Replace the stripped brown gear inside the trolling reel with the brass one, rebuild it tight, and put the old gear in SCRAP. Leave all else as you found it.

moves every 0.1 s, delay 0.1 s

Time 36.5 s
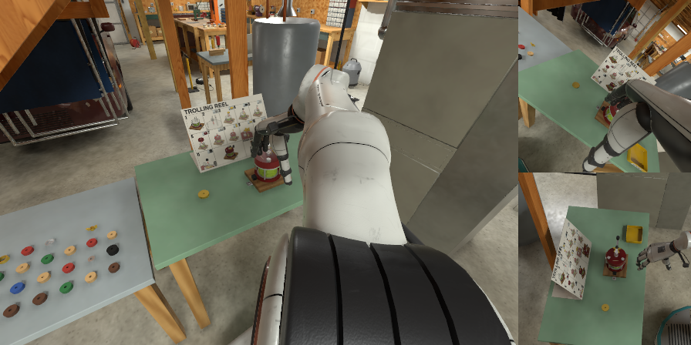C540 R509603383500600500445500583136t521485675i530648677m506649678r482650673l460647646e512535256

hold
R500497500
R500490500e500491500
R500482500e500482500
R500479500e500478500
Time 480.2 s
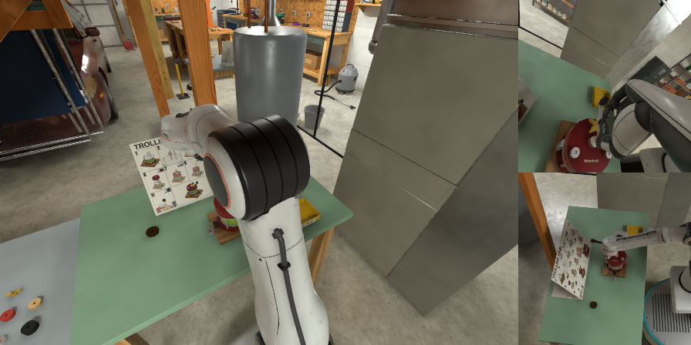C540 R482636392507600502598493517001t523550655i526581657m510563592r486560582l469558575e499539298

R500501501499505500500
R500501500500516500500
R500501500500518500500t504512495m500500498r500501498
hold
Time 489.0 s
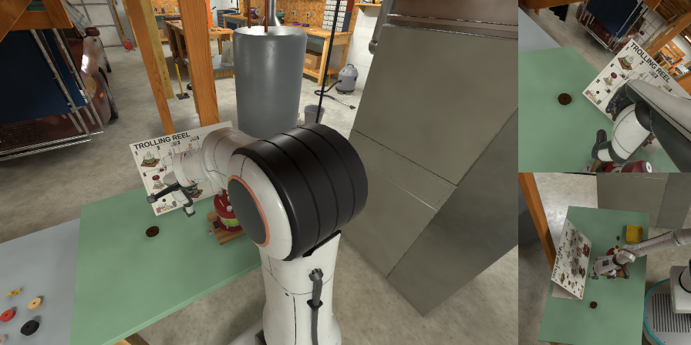C540 R430651383499600504435496576028t523532654i523601656m509562606r486557594l470555584e507535284

R469515494499481502500
R465517494500479502500
R461519493499477502500
R459520492499476501500
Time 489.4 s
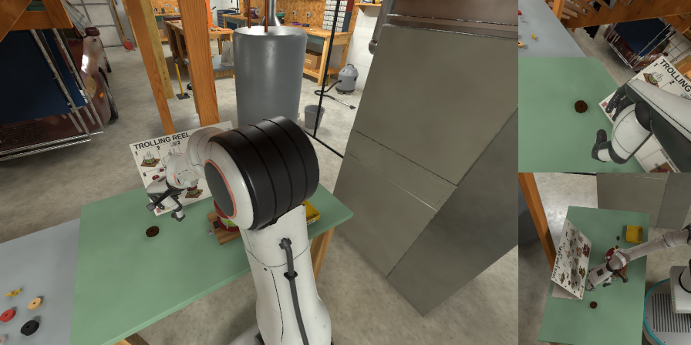C540 R416659381499600503415497553028t523532654i523601656m509562606r486557594l470555584e500538293

R459519493499477501500
R467516494499481502500
R477511495499486502500
R488505497499492502500
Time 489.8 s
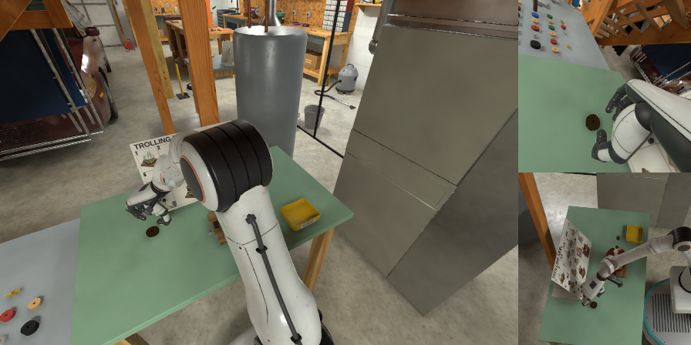C540 R401667378499600501403499524028t523532654i523601656m509562606r486557594l470555584e489545305

hold
R500500500500500502500
hold
hold
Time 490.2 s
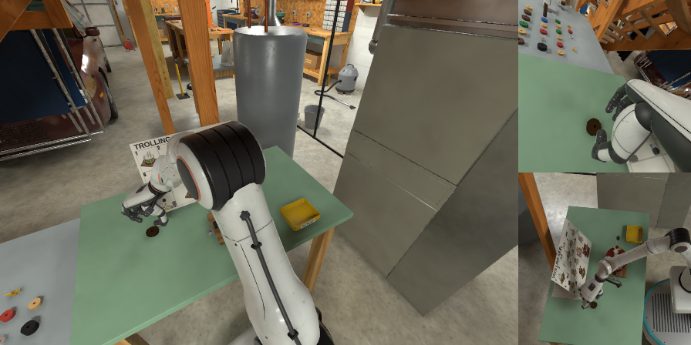C540 R398668377498600501402498520028t523532654i523601656m509562606r486557594l470555584e487547308

R501507500
R501515500
R501521500
R501522500500501500500
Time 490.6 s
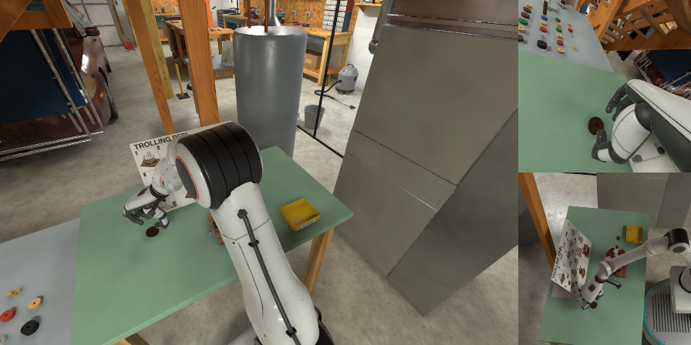C540 R398673377498600501402497520028t523532654i523601656m509562606r486557594l470555584e486548309

R501516499
R501509499t500505500i500497500
R501504499t501508500i501495500
R501501500i501495500
